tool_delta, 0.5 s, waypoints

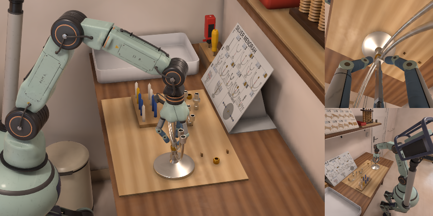R 37 1069 1466, 0 100 0, 98 0 19, 33, tips 0 -24 146, 21 12 146, -21 12 147. Base. Camera 1201, 0 54 84, 100 0 0

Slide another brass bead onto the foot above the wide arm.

R499522371500499491505t500497501i502501501m498501500
